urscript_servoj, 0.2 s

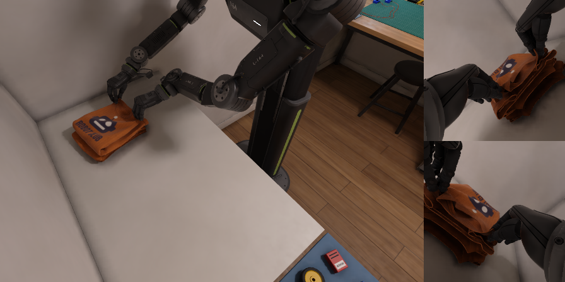R joints 2 40 -24 83 92 -11 -56, 524 -277 75, 43 19 -88, 81 35 47, 0, tips 9 32 106, 14 44 106, 1 42 107, -10 38 102, -23 40 92. L joints 34 -11 -92 59 -35 -75 104, 473 -153 81, 51 0 -86, -86 -1 -51, 0, tips 13 -33 106, 19 -45 106, 2 -44 107, -11 -38 102, -23 -40 92. Torso joints 861. Base. Camera 529 539 738, -29 -54 -79, -88 48 -1
servoj([0.0428, 0.7044, -0.4201, 1.4456, 1.6064, -0.1871, -0.9729]) # right
rq_move(255) # right
set_thumb([0.009, 0.032, 0.106]) # right
set_index([0.014, 0.044, 0.106]) # right
set_middle([0.001, 0.042, 0.107]) # right
set_ring([-0.010, 0.038, 0.102]) # right
set_little([-0.023, 0.040, 0.092]) # right
servoj([0.5911, -0.1884, -1.6070, 1.0312, -0.6126, -1.3035, 1.8098]) # left
rq_move(255) # left
set_thumb([0.013, -0.033, 0.106]) # left
set_index([0.019, -0.045, 0.106]) # left
set_middle([0.002, -0.044, 0.107]) # left
set_ring([-0.011, -0.038, 0.102]) # left
set_little([-0.023, -0.040, 0.092]) # left
set_torso([0.861])
set_base([0.000, 0.000, 0.0000])

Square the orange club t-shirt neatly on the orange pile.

servoj([0.0332, 0.6938, -0.4024, 1.4432, 1.6466, -0.1923, -1.0284]) # right
set_thumb([0.015, 0.056, 0.098]) # right
set_index([0.016, 0.031, 0.101]) # right
set_middle([0.003, 0.034, 0.103]) # right
set_little([-0.024, 0.041, 0.092]) # right
servoj([0.5913, -0.1882, -1.6138, 1.0330, -0.6106, -1.3086, 1.8144]) # left
set_thumb([0.014, -0.057, 0.097]) # left
set_index([0.017, -0.033, 0.102]) # left
set_middle([0.004, -0.035, 0.103]) # left
set_base([0.000, 0.000, -0.0004])
